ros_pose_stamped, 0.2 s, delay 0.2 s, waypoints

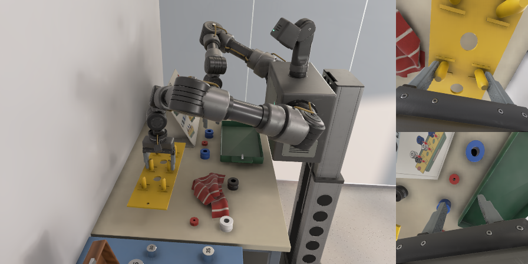R 370 -189 131, 0 1 -100, -77 -64 0, 62. L 553 164 126, 0 0 -100, 100 -4 0, 90. Base. Camera 328 1139 838, 7 -87 -49, -100 -8 0
right_pose: {position: {x: 0.3702, y: -0.1892, z: 0.1311}, orientation: {x: -0.906, y: 0.423, z: 0.001, w: 0.003}}
right_gripper: {position: 0.0621}
left_pose: {position: {x: 0.5533, y: 0.1640, z: 0.1255}, orientation: {x: 0.720, y: 0.694, z: -0.003, w: 0.000}}
left_gripper: {position: 0.0897}
base: {forward: 0.0000, left: 0.0000, turn_left: 0.000}

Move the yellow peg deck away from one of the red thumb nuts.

right_pose: {position: {x: 0.3703, y: -0.1893, z: 0.1310}, orientation: {x: -0.906, y: 0.423, z: 0.000, w: 0.003}}
left_pose: {position: {x: 0.5859, y: 0.1549, z: 0.1115}, orientation: {x: 0.718, y: 0.696, z: 0.000, w: 0.002}}
left_gripper: {position: 0.0797}
